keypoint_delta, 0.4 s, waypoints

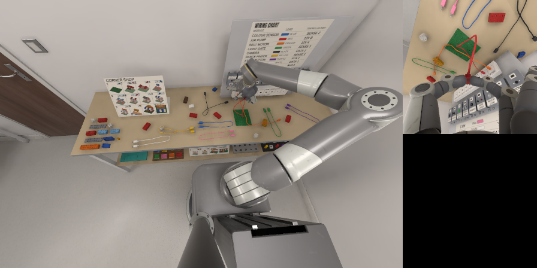R 282 656 617, 20 93 29, -65 -10 75, 5, tips 0 -19 158, 30 124 158, 0 10 161, -30 126 156. Base. Head -4 62. Camera 924, 0 88 47, 100 0 0

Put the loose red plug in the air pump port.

R533534557459496539454496514t500518489i500503498m500473480r500499500 B500500500 E501500
